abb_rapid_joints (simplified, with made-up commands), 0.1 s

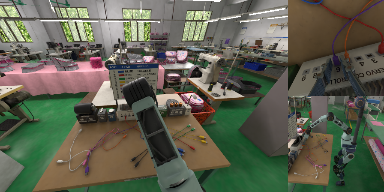R joints -27 49 -26 87 33 30 -15, 680 90 86, 34 1 -94, -1 100 0, 26. Torso joints 365. Base. Head -6 32. Camera 10 126 723, 84 -9 -53, -10 -99 0
MoveAbsJ [-26.6,49.1,-26.4,87.3,32.9,30.3,-14.9], v10, fine, tool0;
g_MoveTo 25.9;
Set_torso [364.7];
Set_base [0.0,0.0,0.0];
Set_head [-5.8,32.3];

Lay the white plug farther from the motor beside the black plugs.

MoveAbsJ [-29.5,43.4,-27.6,92.1,30.9,31.1,-14.5], v300, fine, tool0;
g_MoveTo 30.0;
Set_base [-0.1,0.0,0.0];
Set_head [-5.8,32.2];
